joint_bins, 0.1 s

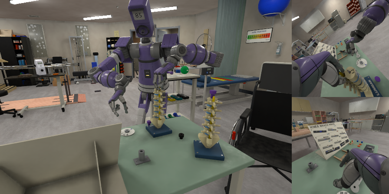R joints 75 29 -80 106 12 -71 121, 537 17 150, 25 51 -82, 90 -44 0, 28, tips 15 17 125, 15 76 125, 6 43 74, -10 40 66. L joints 65 73 -40 129 77 -63 10, 426 208 281, 4 -1 -100, -76 65 -4, 14, tips 15 -32 125, 24 -61 126, 6 -61 126, -10 -40 66. Torso joints 472. Base. Camera 1248 425 473, -90 -33 -28, -34 94 -2

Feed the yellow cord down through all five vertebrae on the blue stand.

128 128 128 128 128 128 128 76 128 128 128 128 128 128 128 128 128 128 128 128 128 128 128 128 128 128 128 7 128 127 127 128 129 127 128 129 127 128 128 128 128 128 128 128
